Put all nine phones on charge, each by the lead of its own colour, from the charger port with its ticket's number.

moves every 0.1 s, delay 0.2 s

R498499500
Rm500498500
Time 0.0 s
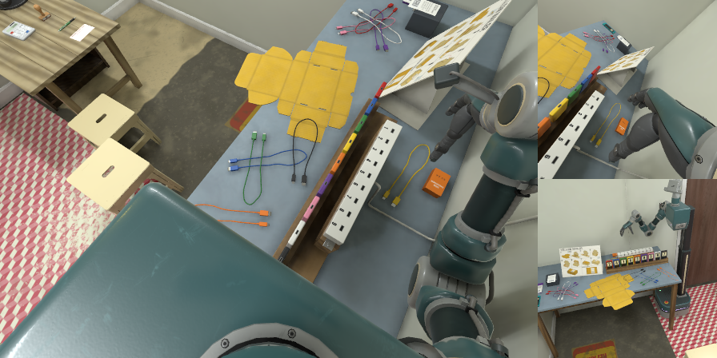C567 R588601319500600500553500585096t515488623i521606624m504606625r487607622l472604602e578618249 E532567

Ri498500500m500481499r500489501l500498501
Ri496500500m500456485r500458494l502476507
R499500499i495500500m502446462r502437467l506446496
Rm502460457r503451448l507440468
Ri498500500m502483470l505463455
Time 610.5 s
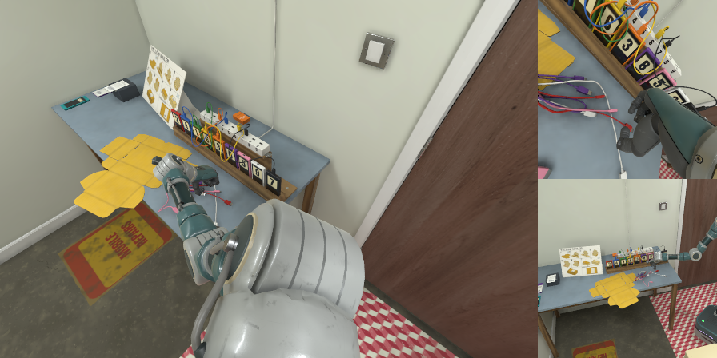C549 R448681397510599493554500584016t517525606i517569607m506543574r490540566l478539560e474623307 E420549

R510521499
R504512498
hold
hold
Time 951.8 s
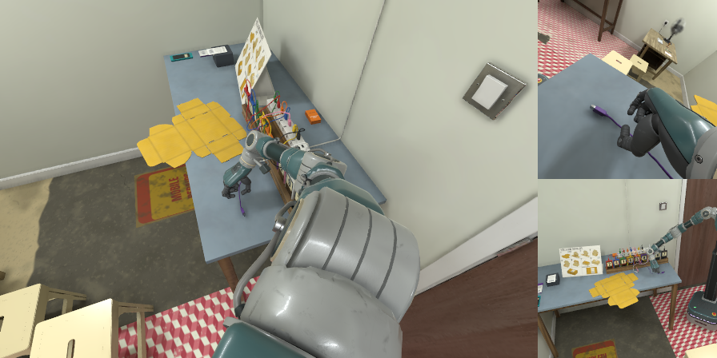C552 R473688377506599484407499462010t517529606i518565607m506543574r490540566l479539560e529606335 E435552

R508506478500497499500i499503500
R511509470500497500500
R510511471500497500500
R507514479
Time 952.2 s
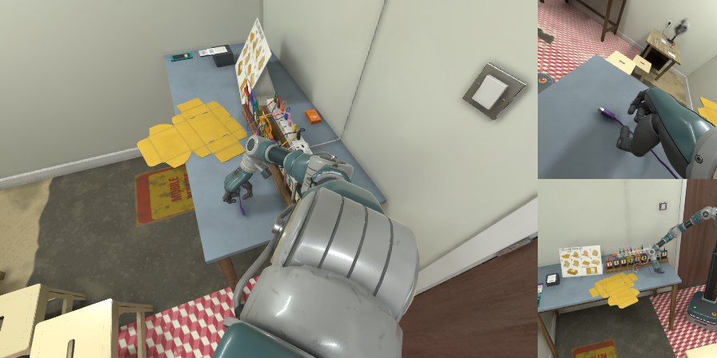C552 R475691370507598484409500459014t518526606i517568608m506543574r490540566l479539560e536608332 E435552

R502514489
R500509496t499499500
hold
hold
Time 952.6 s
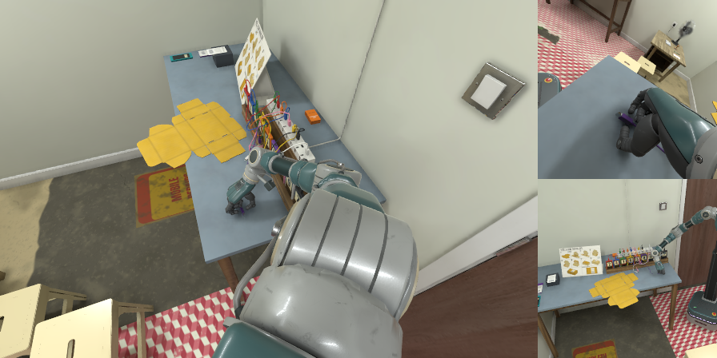C552 R477696365508598484409500458014t518526606i517568608m506543574r490540566l479539560e538610330 E435552

hold
Rt501505500i501495500
hold
Ri501495500
Rt500502500i500495500
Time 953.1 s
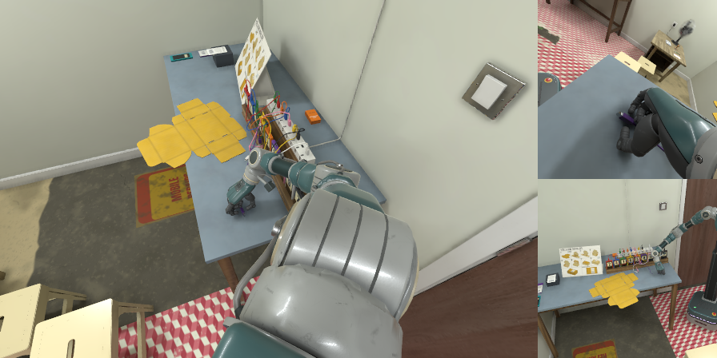C552 R477696365508598484409500458012t517528606i518566608m506543574r490540566l479539560e537610330 E435552

Ri500495500
Rt500502500i500495500
Rt500503500i501495500
Rt500504500i501495500
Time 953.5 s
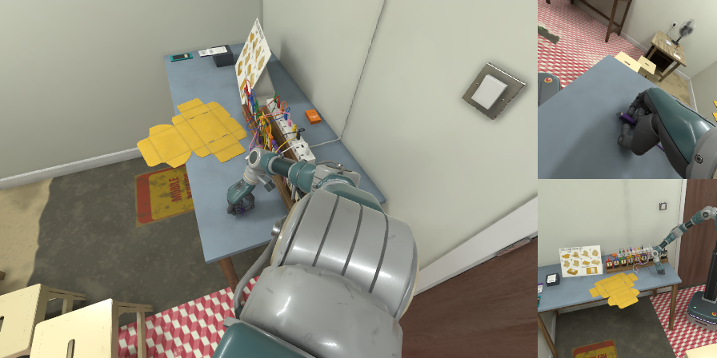C552 R477696365508598484409500458005t517531606i518560608m506543574r490540566l479539560e537610330 E435552

Rt500504500i501495500
Rt500502500i500497500
Rt500501498i500497498m500500499r500500499l500500499
Rt501505496i501495495m500500497r500500497l500500497
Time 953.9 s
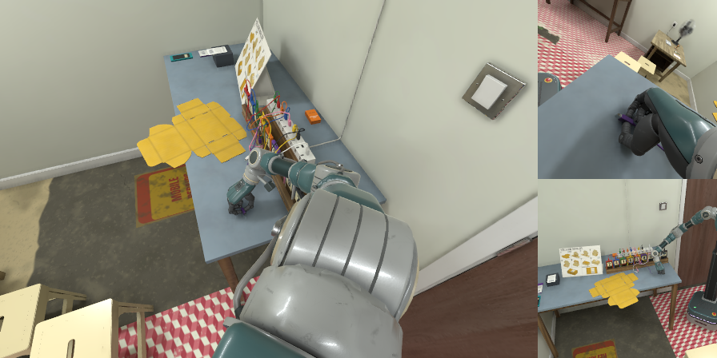C552 R477696365508598484409500458000t517534607i519555609m506543574r490540566l479539560e537610330 E435552

Rt501508495i501492494l501500497
Rt501507497m500500497r500500497
Rt501508497i502491496m500500497r500500497l501501497
Rm500500497
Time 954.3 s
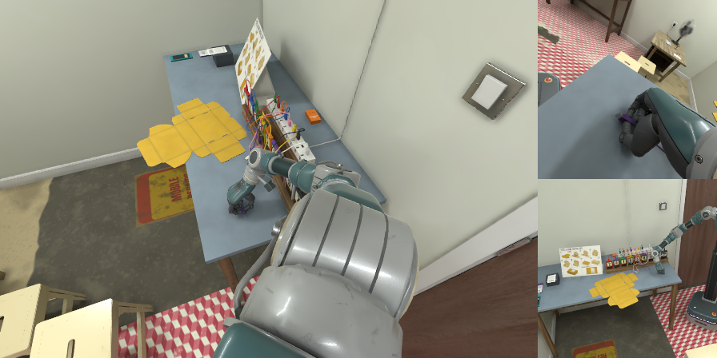C552 R477696365508598484409500458000t518535606i519555607m506543571r490540563l479539557e537610330 E435552

Rm500500497r500500497l500500498
Rm500500497r500500497l500500498
hold
Rt501512493i501488492m500500497r500501498l500501498
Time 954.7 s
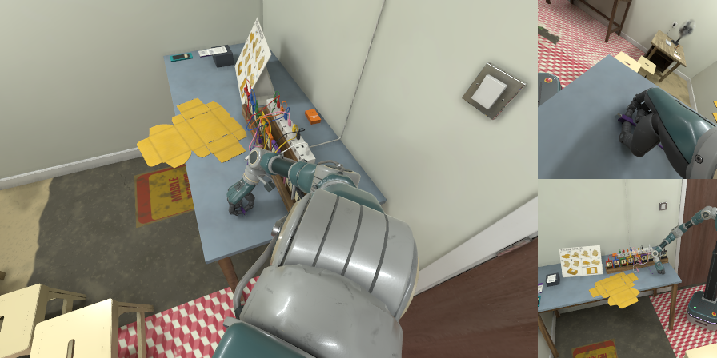C552 R477696365508598484409500458000t518535606i520554608m506543568r490540560l479540554e537610330 E435552

Rt501515492i501486490
Rt502516492i502485490m500501498r500501499
Rt502516491r499501499l500501499
Rm500501499
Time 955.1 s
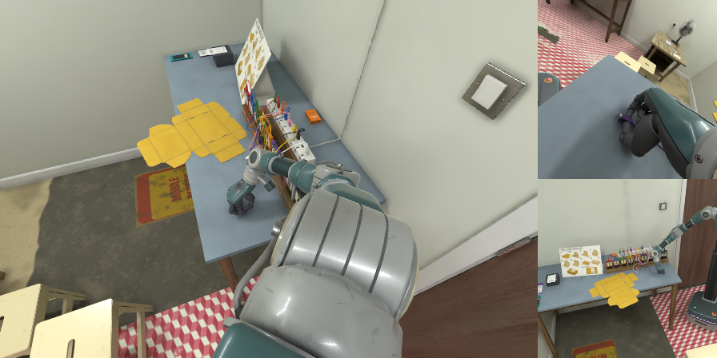C552 R477696365508598484409500458000t517535606i519554608m506543564r490541558l479541552e537610330 E435552

Ri503484489m500501499r500501499
hold
R500494499
R500485501501502500500t503516491r500501499
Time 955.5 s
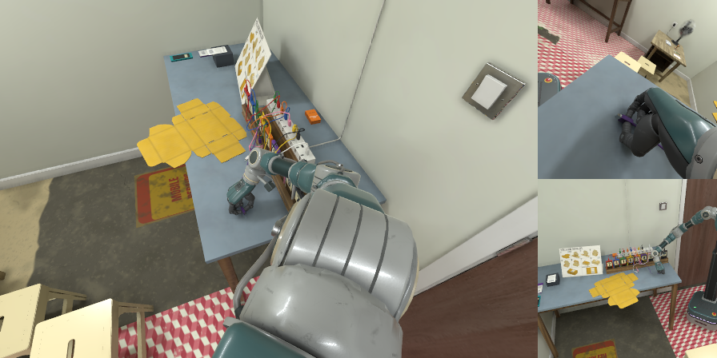C552 R477696365508598484409500458000t517535606i519554609m506545563r490542557l478541551e537610330 E435552

R499473504501504500500e515486507
R498462506500505501500e519480510
R496451508499508501500
R494443509499512501500
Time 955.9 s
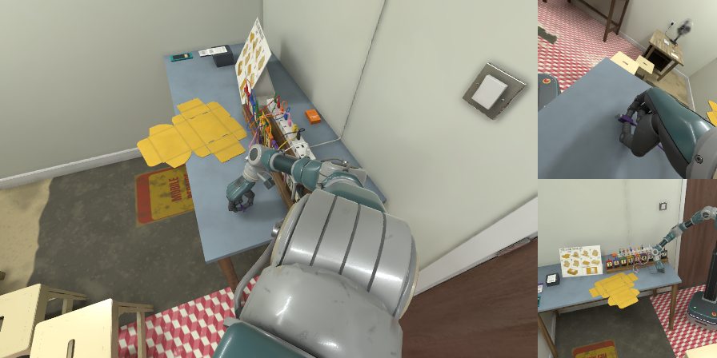C552 R476689367507599485408501461000t517535606i519554609m506545563r490543556l478541551e543605332 E435552

R492438510499515502500
R490438509498518502500
R488439509497521502500
R487439509497522503500
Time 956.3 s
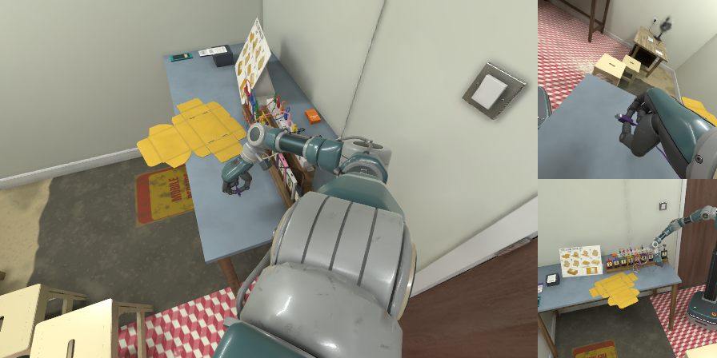C552 R473665371502598482402498478000t517535606i519554609m506545563r490543556l478541551e554592336 E435552

R486440509497523504500
R484442508497523505500
R481443507497523506500
R479443507497522507500e506488501
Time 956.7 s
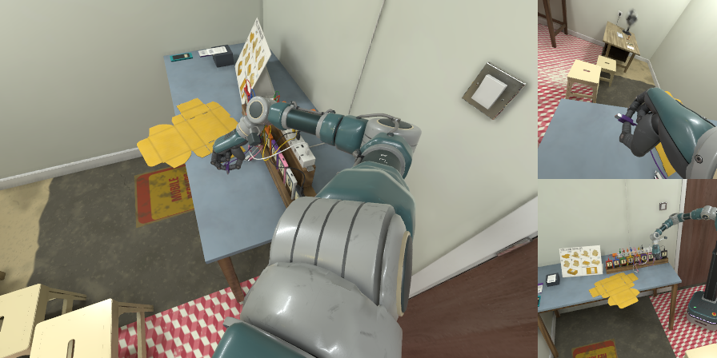C552 R467640375492598479401494510000t517535606i519554609m506545563r490543556l478541551e561582337 E435552

R477444506497522509500e503489502
R475446506498522510500
R472448505499521511500
R470449504499520512500
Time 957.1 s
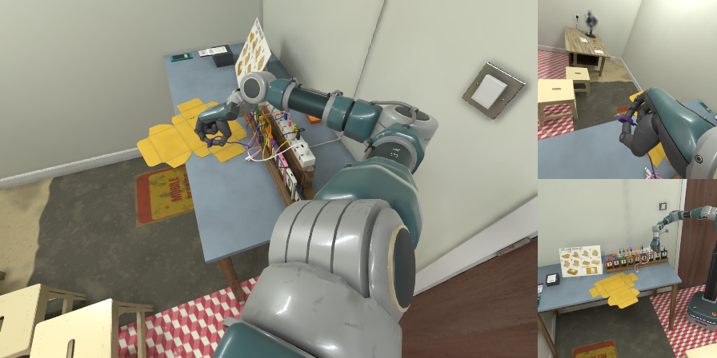C552 R457617378474595481410484541000t517535606i519554609m506545563r490543556l478541551e563577338 E435552

R471452503500519512500
R473457503500518512500
R476463502501516510500
R480469501501514509500
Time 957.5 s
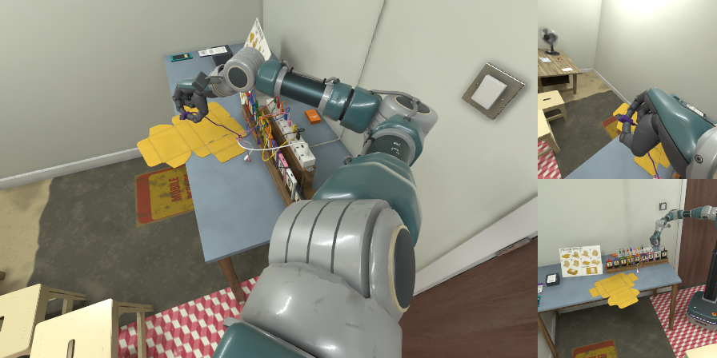C552 R444596381455589490429471564000t517535606i519554609m506545563r490543556l478541551e559573341 E435552

R485475501501511507500
R489481500500508505500
R493487499500506503500
hold
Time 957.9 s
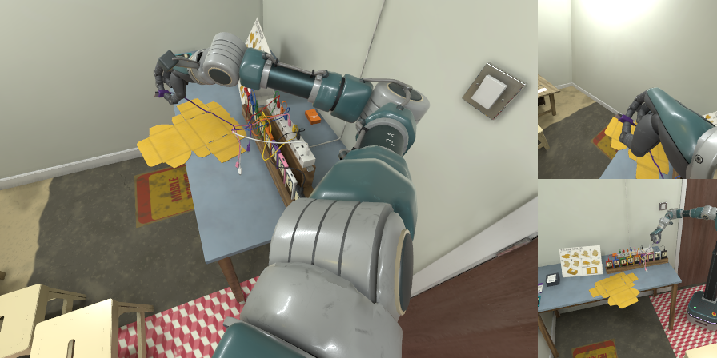C552 R436585382445583500444463574000t517535606i519554609m506545563r490543556l478541551e556570344 E435552

R499498498
hold
hold
hold
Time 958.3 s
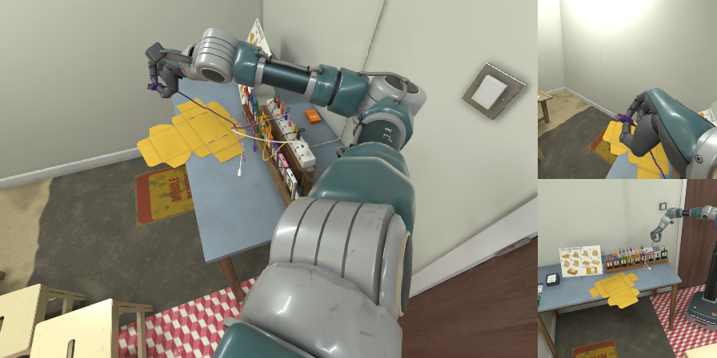C552 R434582382443582503449462577000t517535606i519554609m506545563r490543556l478541551e555568345 E435552

hold
hold
hold
hold
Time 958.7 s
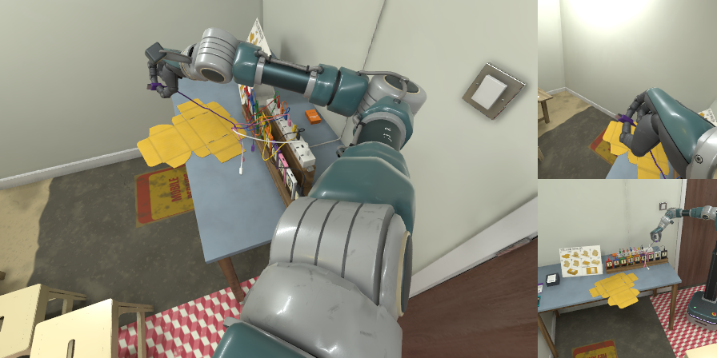C552 R434582383443582503449462577000t517535606i519554609m506545563r490543556l478541551e555568345 E435552

hold
hold
R495504498500501499500
R489509497500502498500
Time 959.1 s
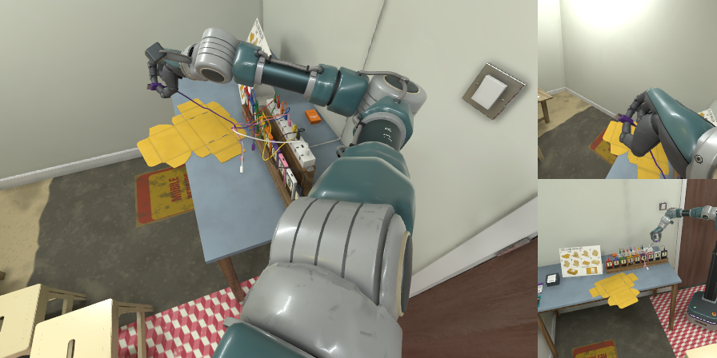C552 R434582382443582503449462577000t517535606i519554609m506545563r490543556l478541551e555568345 E435552

R481514496500504497500
R475519496499506496500e471439516
R470524497499507495500
R465532495499507494500t503516492i503484488
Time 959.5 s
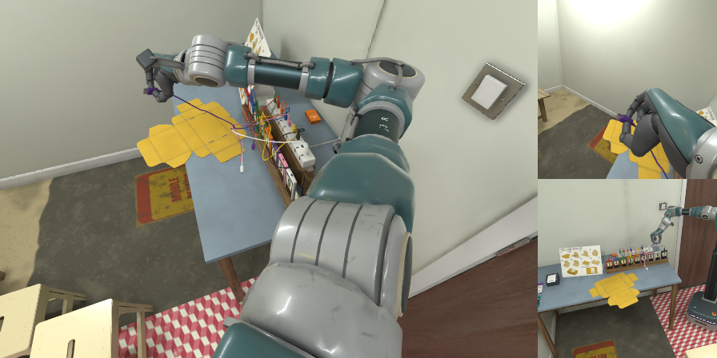C552 R430586382445583504451464579000t517535606i519554609m506545563r490543556l478541551e551559348 E435552

R465535495499507493500
R467538496498507493500
R472536497498505493500
R478532498498504494500e446491496
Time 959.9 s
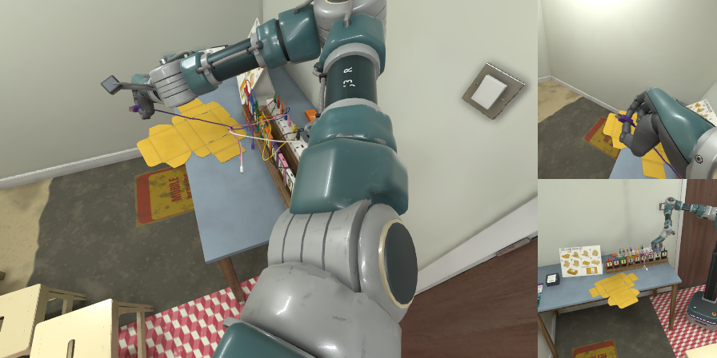C552 R415601381454589508456469584000t517535607i519554609m506545563r490543556l478541551e521532353 E435552

R483526498499503495500e455495495
R486521497500503496500e464500495
R490516497500502497500
R492511498500501498500
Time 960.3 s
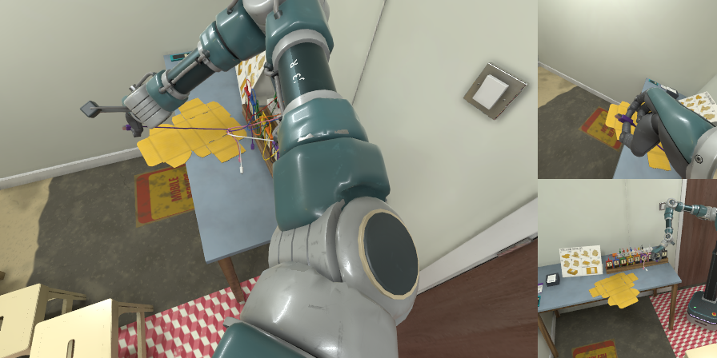C552 R406614381462592508458475587000t517535607i519554609m506545563r490543556l478541551e503530351 E435552

R496505499
hold
hold
hold
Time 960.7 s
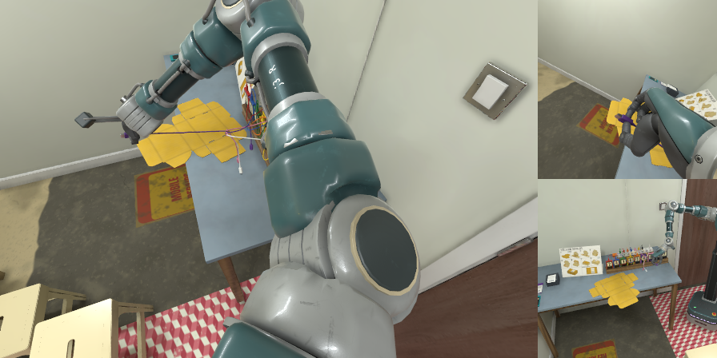C552 R403618380464593509459476588000t517535607i519554609m506545563r490543556l478541551e499531350 E435552

hold
hold
hold
hold
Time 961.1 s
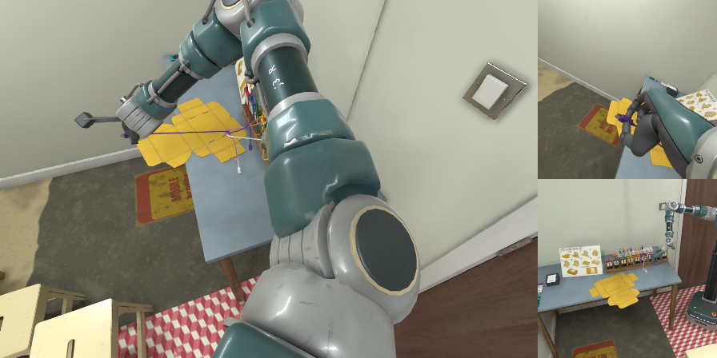C552 R403618380464593509459476588000t517535607i519554609m506545563r490543556l478541551e498531350 E435552

hold
hold
hold
hold
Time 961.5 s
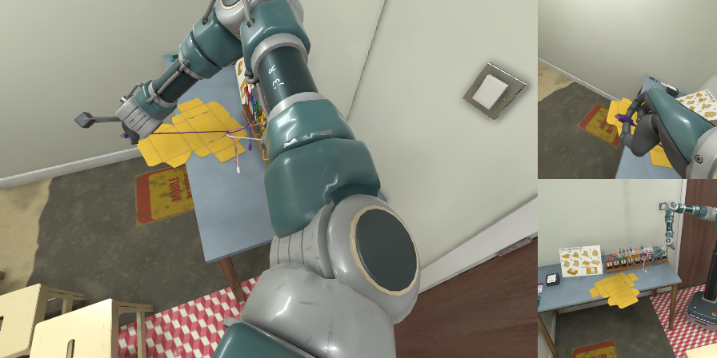C552 R403618380464593509459476588000t517535607i519554609m506545563r490543556l478541551e498531350 E435552

R500499498
hold
hold
hold
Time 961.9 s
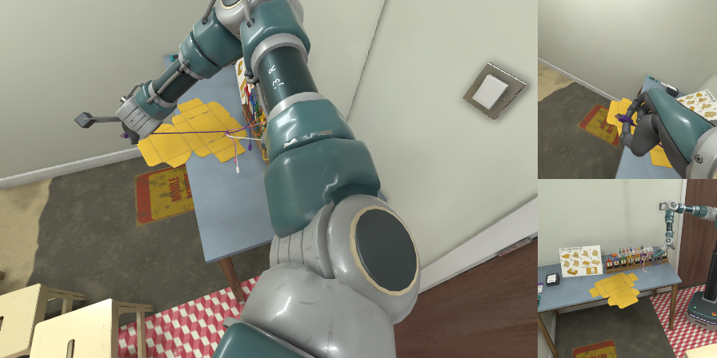C552 R403618380464593509459476588000t517535607i519554609m506545563r490543556l478541551e498531350 E435552

hold
hold
hold
R502499499
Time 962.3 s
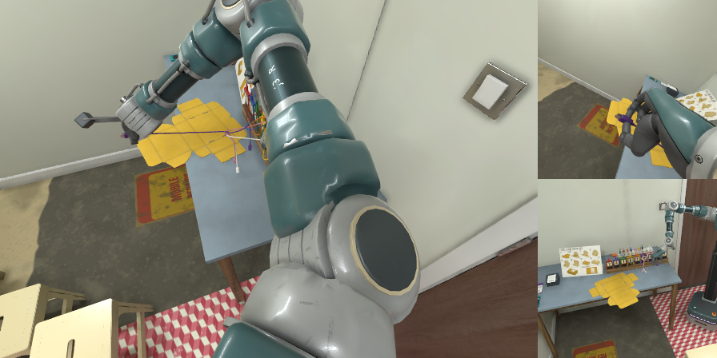C552 R403618380464593509459476588000t517535607i519554609m506545563r490543556l478541551e498531350 E435552

R506499501500501499500 B501501503
R511499504 B503502506
R516499507500502500500 B504503510
R522499510500503500500 B506505514
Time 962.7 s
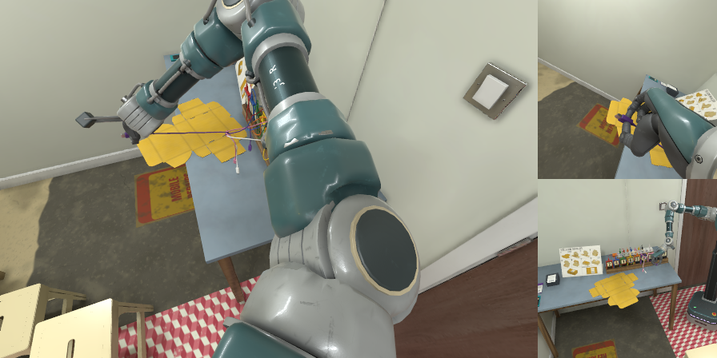C552 R405618381465593509460477589000t517535607i519554609m506545563r490543556l478541551e499531350 E435552

R528499512500504500500 B507506517
R532499513500504500500 B508507520
R535499514500504500500 B508507521
R538499514500504500500t504515493i504484487 B509507522
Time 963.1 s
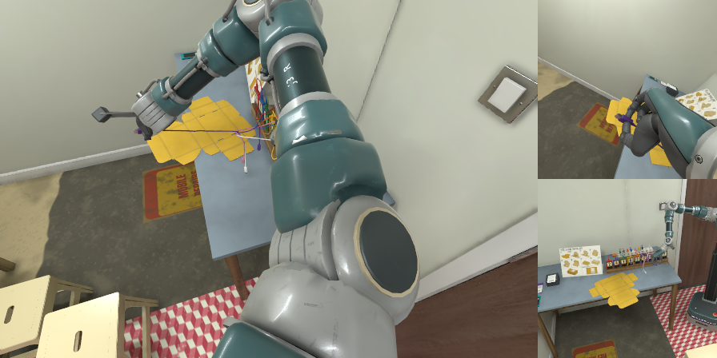C552 R414618386465593510464477590000t517535607i519554609m506545563r490543556l478541551e509532352 E435552

R538499514500505500500 B509507522
R537499513500505500500 B509508522
R535499512500504500500e533508498 B509507521
R532499509501504500500e532510497 B508506519
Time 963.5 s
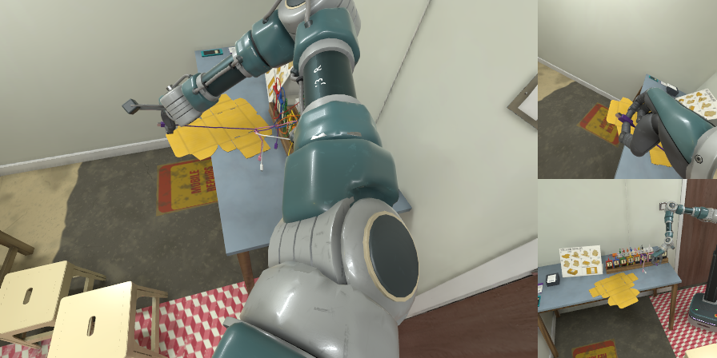C552 R430618394466593512470477592000t519534607i519554608m506545563r490543556l478541551e524536353 E435552

R527499508501503499500e528514497 B507505517
R523500507500503499500e524516497 B505505514
R517499504e518513497 B504504510
R510499501e510508498 B502502506
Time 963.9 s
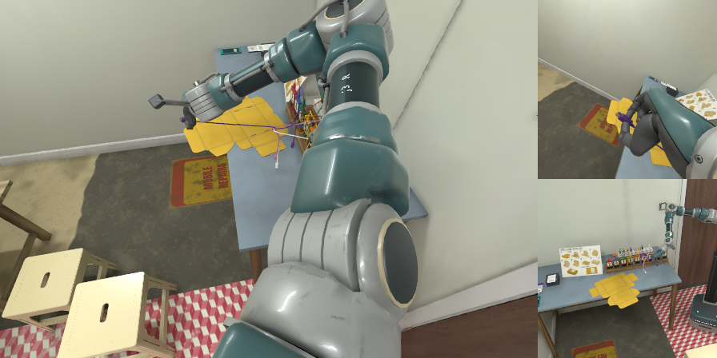C552 R442619398467593514474476594000t519534607i519554608m506545563r490543556l478541551e537542352 E435552

hold
R501498499t501516491i504484488
hold
hold
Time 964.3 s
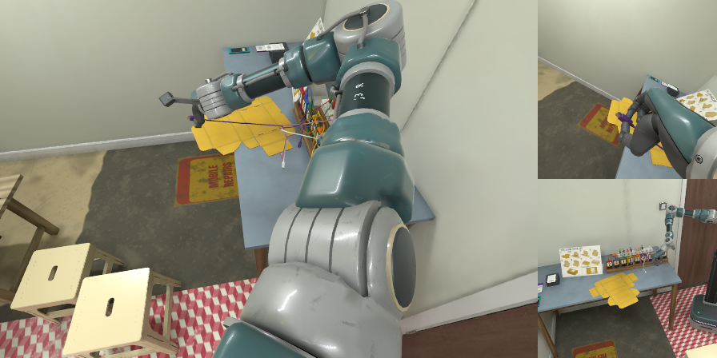C552 R446619400467593514475477594000t519534607i519554608m506545563r490543556l478541551e541544351 E435552

hold
hold
hold
hold
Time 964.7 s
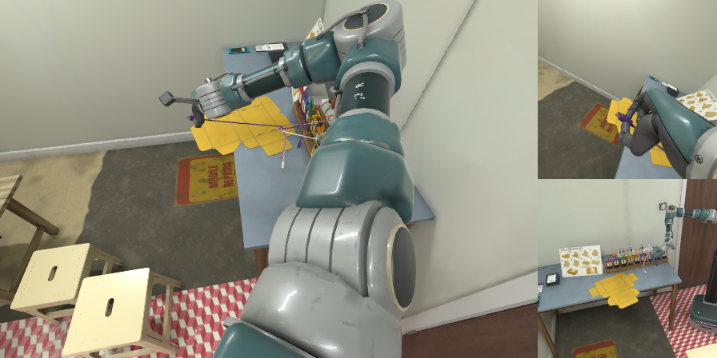C552 R445619400467593514475477594000t519534607i519554608m506545563r490543556l478541551e541544351 E435552

Re503509500
Re508513499
Re508514499
Re505511500
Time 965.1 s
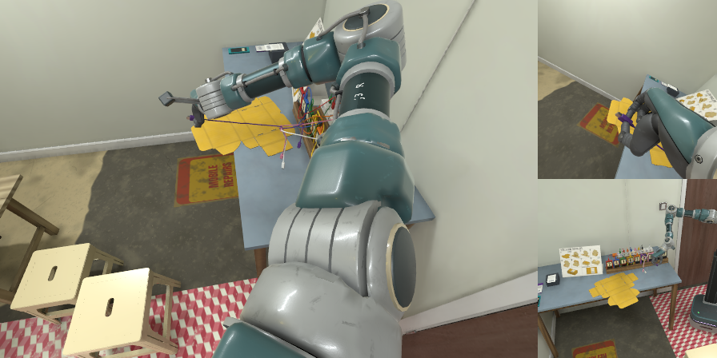C552 R445619400467593514475477594000t519534607i519554608m506545563r490543556l478541551e542547351 E435552

hold
R501499499e504508500
hold
hold
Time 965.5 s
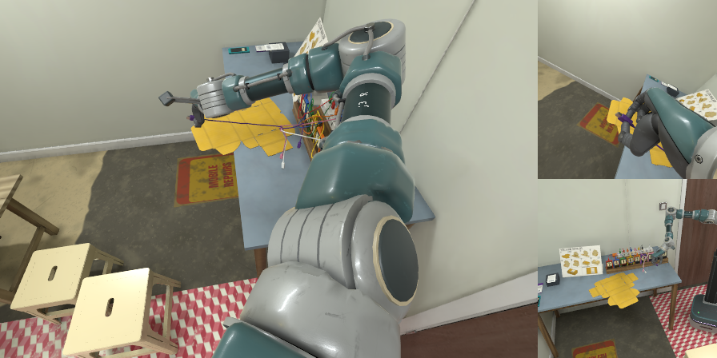C552 R445619400467593514475477594000t519534607i519554608m506545563r490543556l478541551e544550351 E435552

hold
R500498498
hold
hold
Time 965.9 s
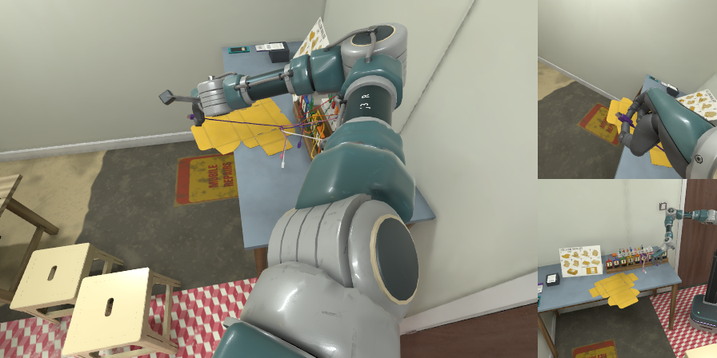C552 R446618400467593514475477594000t519534607i519554608m506545563r490543556l478541551e544550351 E435552

hold
hold
hold
R503499499 B501500501
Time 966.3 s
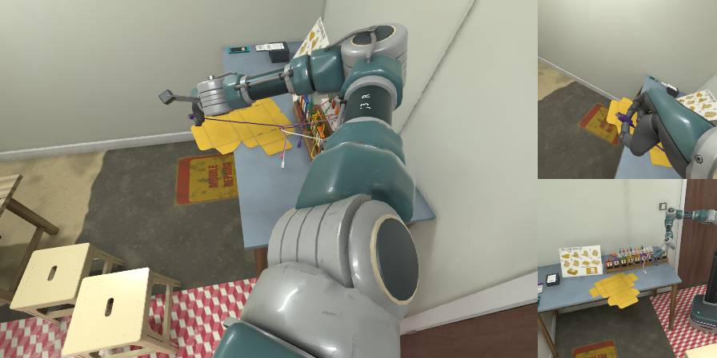C552 R446618400467593514475477594000t519534607i519554608m506545563r490543556l478541551e544551351 E435552

R510499501500501500500t500516491 B502502504
R518499504500502500500 B504504509
R525499506501503500500 B506506514
R530499506501504500500 B508507518
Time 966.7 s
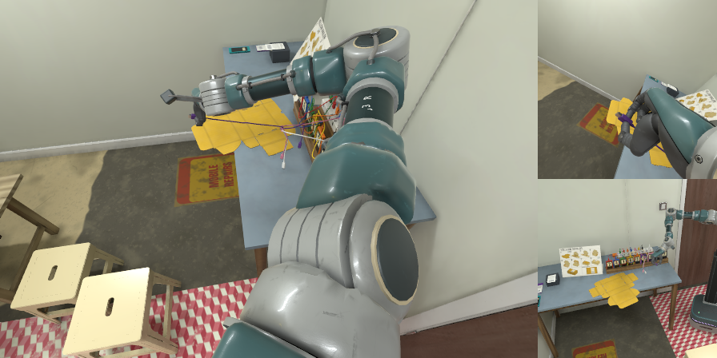C552 R448618401467593514476477594000t519534607i519554608m506545563r490543556l478541551e547554349 E435552

R534500507500504500500 B510508520
R536500508500504500500 B510508521
R536500508500504500500e525522480 B510508520
R534499507500504500500 B508507518
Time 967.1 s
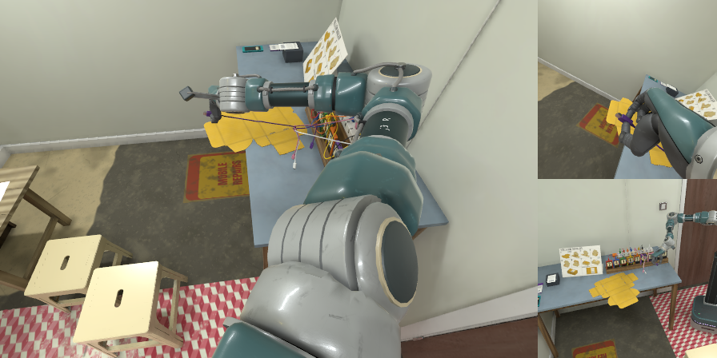C552 R461618405468593516481477595000t518534607i519554608m506545563r490543556l478541551e559568342 E435552

R529498505 B507506515
R521499503501502500500 B505505512
R512499501 B503503507
R504499500
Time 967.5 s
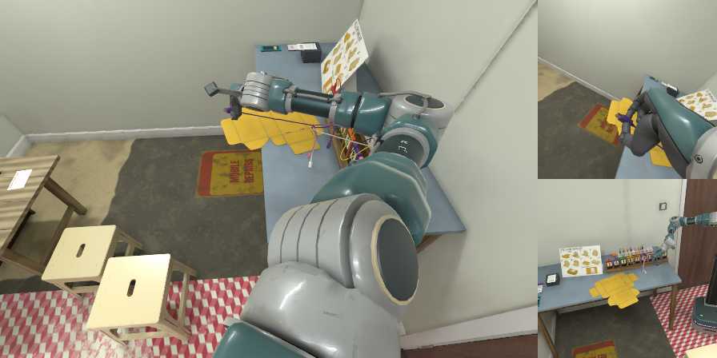C552 R474618408468593518485477596000t518534607i519554608m506545563r490543556l478541551e567574335 E435552

hold
hold
hold
hold
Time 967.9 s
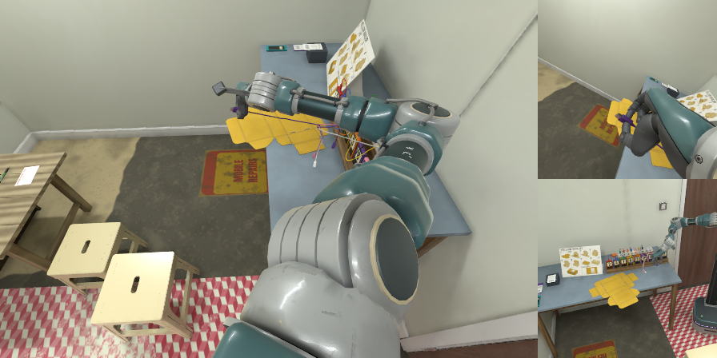C552 R476618409469593518486476596000t518534607i519554608m506545563r490543556l478541551e568574335 E435552

R499499498
hold
hold
R500499499e499511497
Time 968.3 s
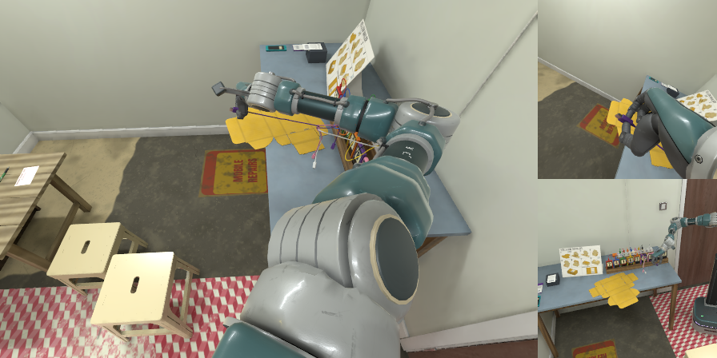C552 R476618409469593519486476596000t517534607i519554608m506545563r490543556l478541551e568574335 E435552

Re496526493
Re493533491
Re491535490
Re488536489
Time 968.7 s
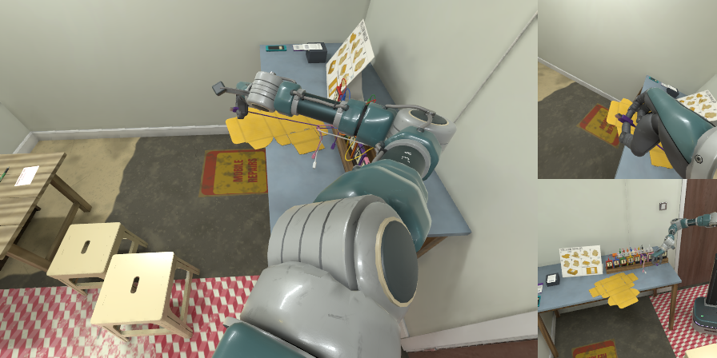C552 R476618409469593519486476596000t517534607i519554608m506545563r490543556l478541551e567583332 E435552

Re484538488
Re481537488
Re477537488
R498499498e474535487
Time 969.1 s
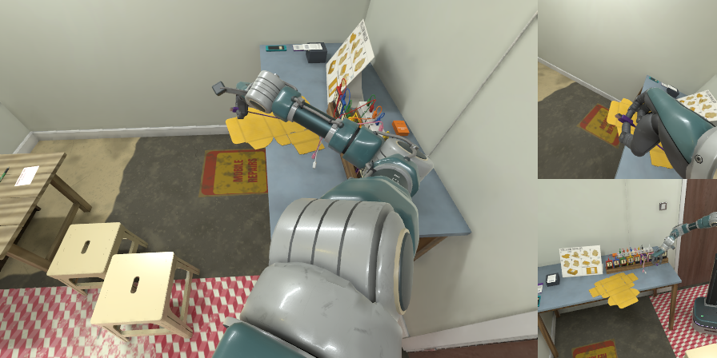C552 R477618409469593518486476596000t517534607i519554608m506545563r490543556l478541551e563594329 E435552

Re471533487
R499499499e468531487
Re465530487
Re464526488
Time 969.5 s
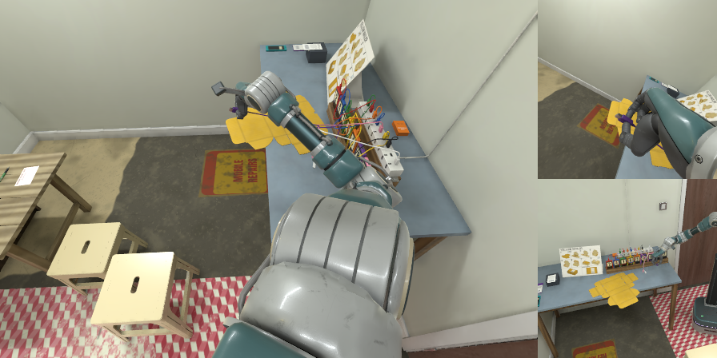C552 R476618409469593518486476596000t517534607i519554608m506545563r490543556l478541551e549613322 E435552

Re475516492
hold
hold
hold
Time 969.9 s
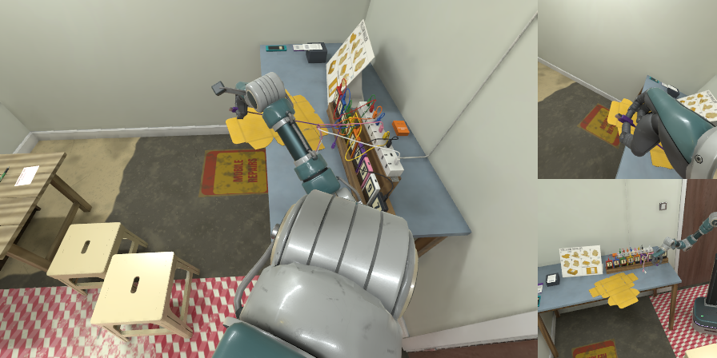C552 R476618409469593518486476596000t517535607i519554608m506545563r490543556l478541551e539620318 E435552

R500499498
hold
hold
E495499
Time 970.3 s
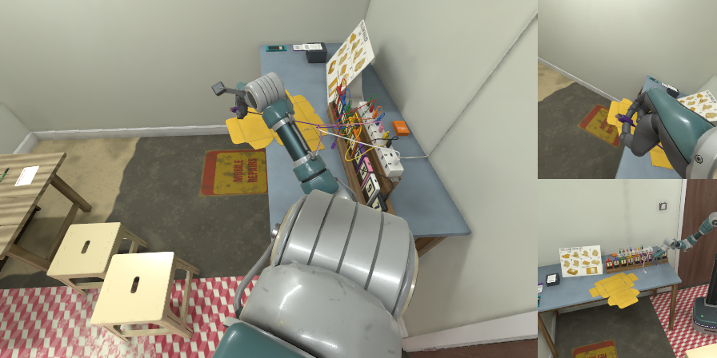C552 R476618409469593518486477596000t517535607i519554608m506545563r490543556l478541551e539620318 E435552

E475497
E447494
E425491
E424491
